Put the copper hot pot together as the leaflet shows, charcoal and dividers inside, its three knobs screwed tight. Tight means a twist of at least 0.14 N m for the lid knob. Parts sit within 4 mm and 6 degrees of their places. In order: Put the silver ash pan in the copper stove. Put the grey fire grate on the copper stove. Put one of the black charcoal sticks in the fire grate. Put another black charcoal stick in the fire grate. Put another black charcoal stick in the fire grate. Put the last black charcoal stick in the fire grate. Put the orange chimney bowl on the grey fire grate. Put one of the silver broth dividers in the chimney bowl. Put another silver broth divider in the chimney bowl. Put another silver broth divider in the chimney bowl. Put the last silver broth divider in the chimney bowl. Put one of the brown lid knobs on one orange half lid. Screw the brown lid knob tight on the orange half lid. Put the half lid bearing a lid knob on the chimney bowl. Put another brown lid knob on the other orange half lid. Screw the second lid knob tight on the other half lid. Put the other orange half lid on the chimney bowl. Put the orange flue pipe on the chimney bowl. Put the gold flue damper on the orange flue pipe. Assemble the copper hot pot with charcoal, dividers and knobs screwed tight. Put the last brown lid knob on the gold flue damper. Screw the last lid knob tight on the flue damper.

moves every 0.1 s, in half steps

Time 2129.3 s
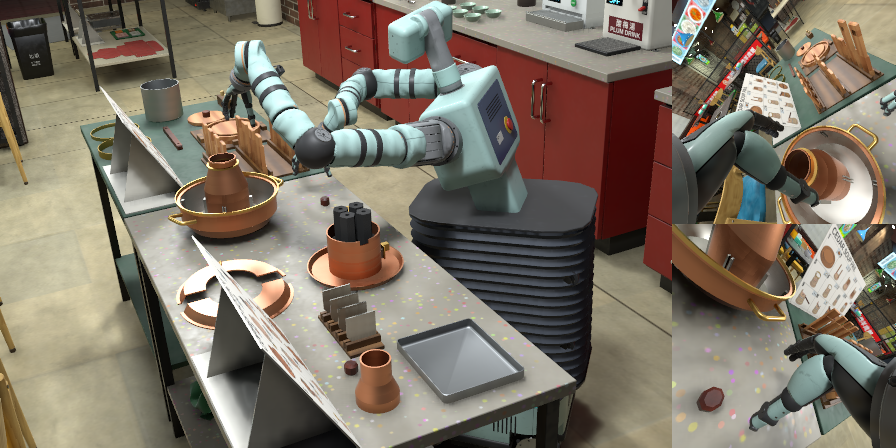C526 R467714777500600500405500532081t513489603i518589604m504590605e510673841 L427660741500600501564500423081t513511603i518411604m503410606e477656672

B522477502
B514486501
hold
hold
hold
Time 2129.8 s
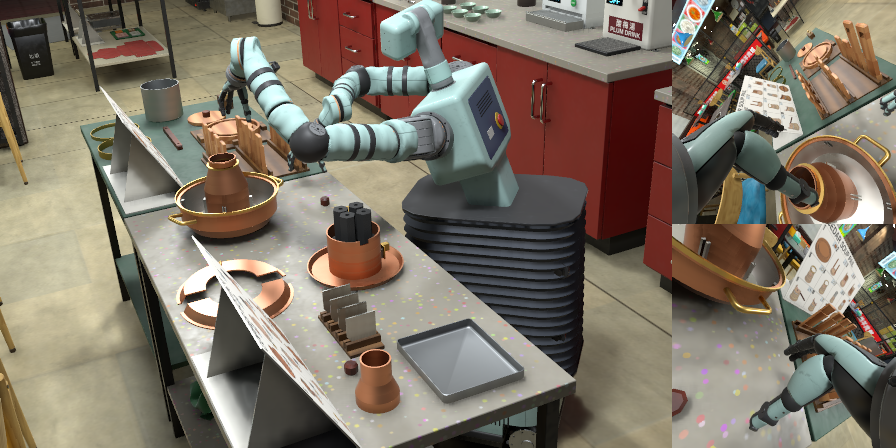C526 R465714783500600500405500532081t513489603i518589604m504590605e506672848 L425660747500600501565501424081t513511603i518411604m503410606e474656679

hold
hold
hold
hold
hold
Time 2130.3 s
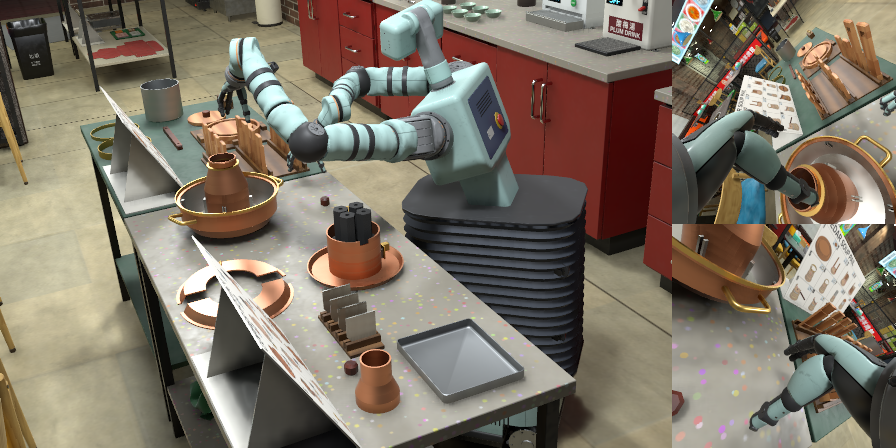C526 R464715784500600500405500532081t513489603i518589604m504590605e506672848 L424661748501600501564500424081t513511603i518411604m503410606e474656679

hold
hold
hold
hold
hold
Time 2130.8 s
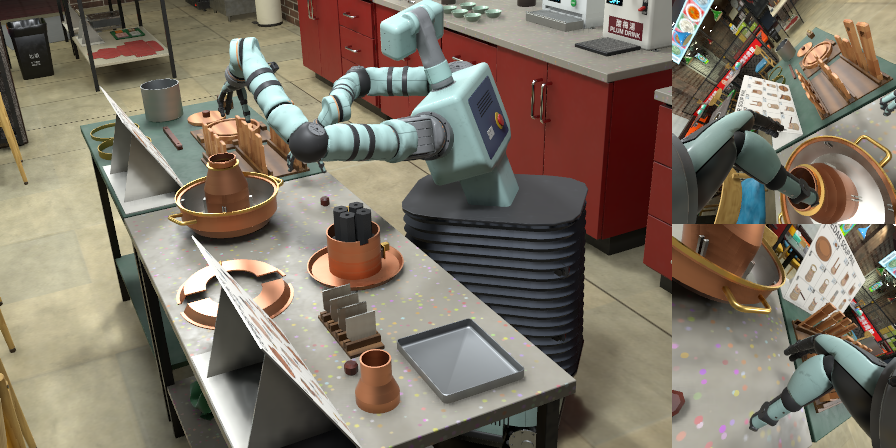C526 R464715784500600500405500532081t513489603i518589604m504590605e506672848 L424661748501600501564500424081t513511603i518411604m503410606e474656679

hold
hold
hold
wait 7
B499501500
B491508500
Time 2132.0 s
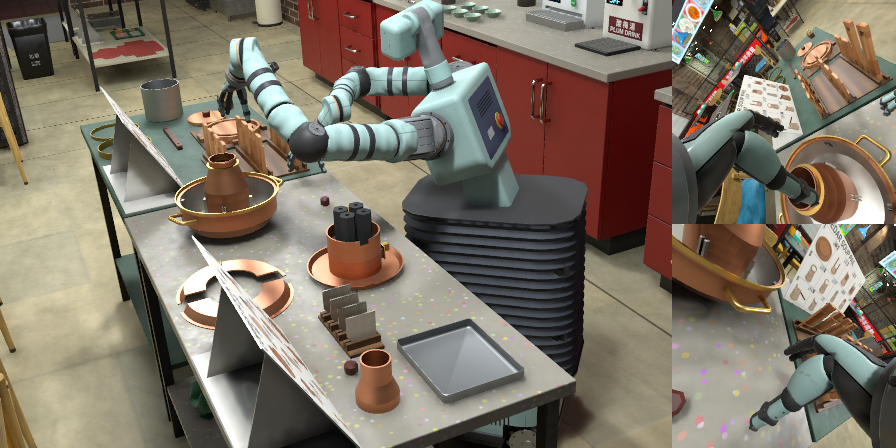C526 R464715783500600500405500532081t513489603i518589604m504590605e506672848 L424661748501600500565500424081t513511603i518411604m503410606e474656679

B481518501
B475524501
B476523501
B485515501
hold
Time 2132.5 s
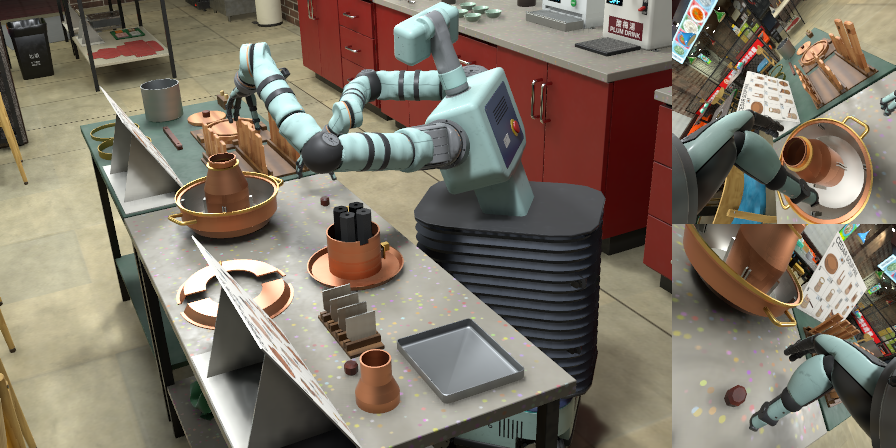C526 R471714767500600501405499532081t513489603i518589604m504590605e512672834 L431660731500600501565501424081t513511603i518411604m503410606e480656665

hold
hold
hold
hold
hold
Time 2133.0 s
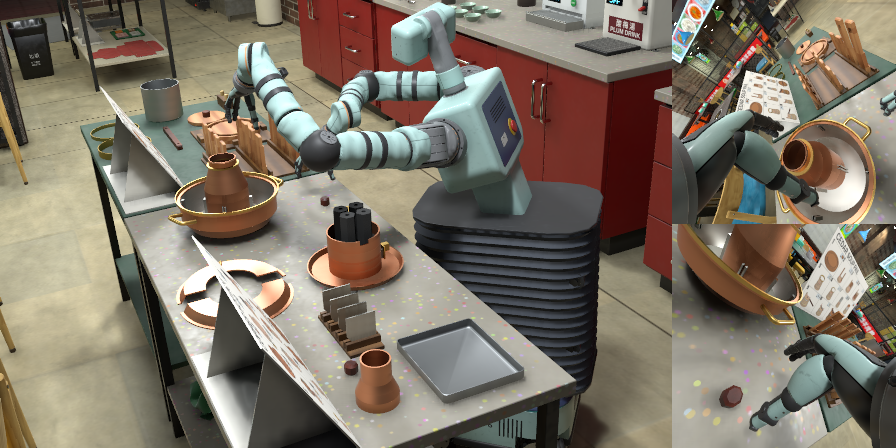C526 R470714769500600500405500532081t513489603i518589604m504590605e512672834 L431660733500600501565500424081t513511603i518411604m503410606e480656665

hold
hold
hold
hold
hold
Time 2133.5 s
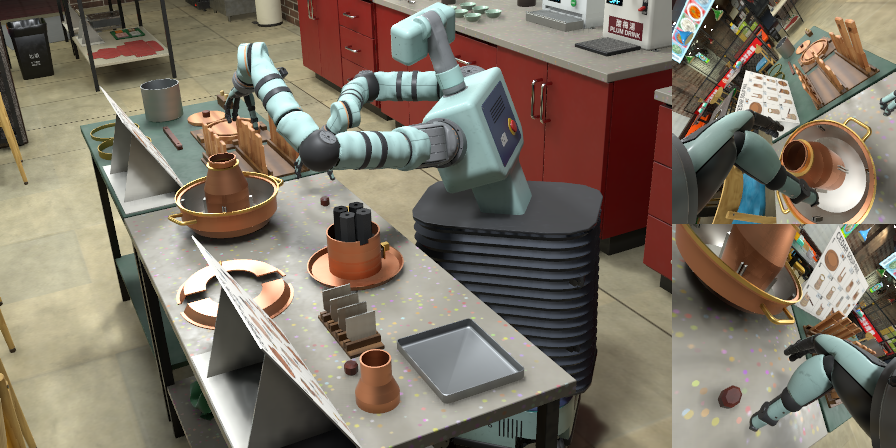C526 R470715769500600500405500532081t513489603i518589604m504590605e512672834 L430661734501600501565500424081t513511603i518411604m503410606e480656665

hold
B501499500
B507493500
B517484500
B525477499
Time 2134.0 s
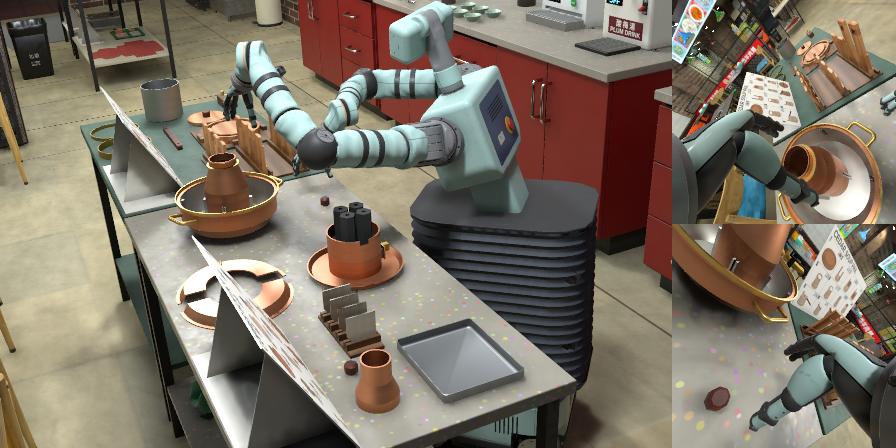C526 R467714775500600500405500532081t513489603i518589604m504590605e510673839 L428660739500600501565501424081t513511603i518411604m503410606e478656670

B525477499
B519483500
hold
hold
hold
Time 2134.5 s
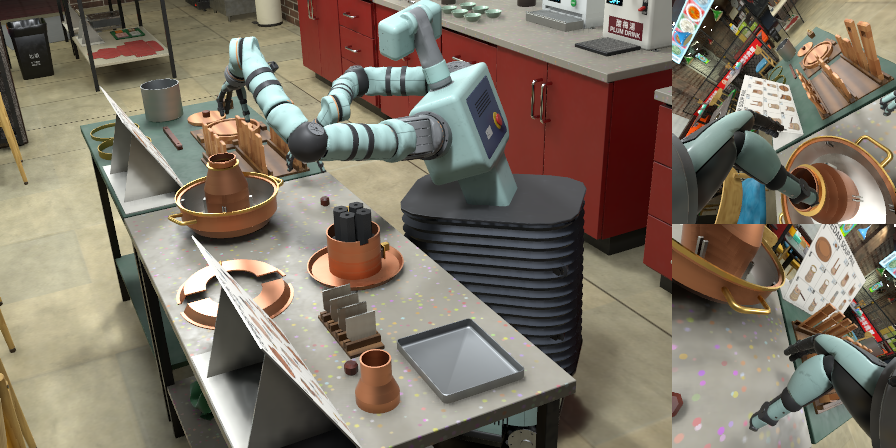C526 R464714783500600500405500532081t513489603i518589604m504590605e505672848 L424660747500600501565501424081t513511603i518411604m503410606e474656679

hold
hold
hold
hold
hold
